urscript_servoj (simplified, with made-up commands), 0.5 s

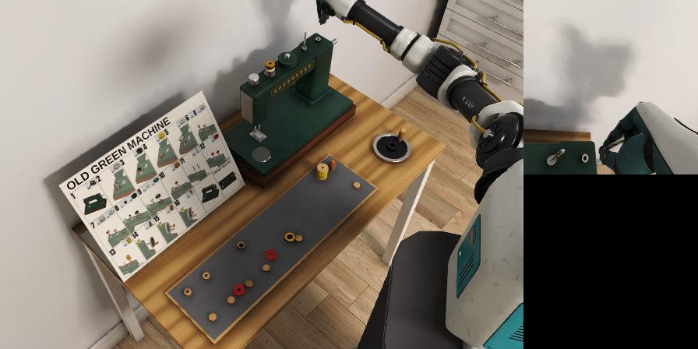R joints 25 64 61 32 -66 38, 406 -782 333, 5 -6 -100, 49 -87 8, 0, tips 15 39 124, 16 55 126, 7 45 65, -10 42 57, -22 41 52. Torso joints 427. Base. Camera 271 431 1222, 15 -59 -80, -97 -24 0
servoj([0.4434, 1.1143, 1.0720, 0.5564, -1.1526, 0.6566])
rq_move(255)
set_thumb([0.015, 0.039, 0.124])
set_index([0.016, 0.055, 0.126])
set_middle([0.007, 0.045, 0.065])
set_ring([-0.010, 0.042, 0.057])
set_little([-0.022, 0.041, 0.052])
set_torso([0.427])
set_base([0.000, 0.000, 0.0000])

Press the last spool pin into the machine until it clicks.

servoj([0.4004, 1.0804, 1.0537, 0.5325, -1.0818, 0.6898])
set_thumb([0.017, 0.046, 0.122])
set_index([0.017, 0.047, 0.123])
set_ring([-0.010, 0.042, 0.058])
set_little([-0.021, 0.041, 0.052])
